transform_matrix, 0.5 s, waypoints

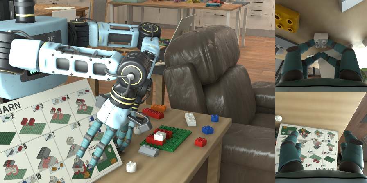R 531 -235 201, -39 -4 -92, 10 -99 0, 112, tips 19 -66 131, 19 66 131, -19 66 131, -19 -66 131. L 342 91 30, -23 -31 -92, 81 -59 0, 24, tips 19 20 130, 19 -21 130, -19 -5 125, -19 5 125. Base. Camera 1071 -958 626, -50 81 -30, 85 52 1
right matrix: 0.915 0.105 -0.390 0.531 0.098 -0.994 -0.037 -0.235 -0.392 -0.005 -0.920 0.201; gripper: 0.112; thumb: 0.019 -0.066 0.131; index: 0.019 0.066 0.131; middle: -0.019 0.066 0.131; ring: -0.019 -0.066 0.131
left matrix: 0.539 0.811 -0.228 0.342 0.749 -0.585 -0.312 0.091 -0.386 -0.002 -0.922 0.030; gripper: 0.024; thumb: 0.019 0.020 0.130; index: 0.019 -0.021 0.130; middle: -0.019 -0.005 0.125; ring: -0.019 0.005 0.125
base: 0.000 0.000 0.000

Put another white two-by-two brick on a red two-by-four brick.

right matrix: 0.915 0.105 -0.390 0.531 0.098 -0.994 -0.037 -0.236 -0.392 -0.004 -0.920 0.201
left matrix: 0.325 0.936 -0.135 0.376 0.864 -0.351 -0.360 0.152 -0.385 0.001 -0.923 0.090; gripper: 0.010; thumb: 0.019 -0.004 0.119; index: 0.019 0.018 0.108; middle: -0.019 0.015 0.112; ring: -0.019 -0.016 0.112
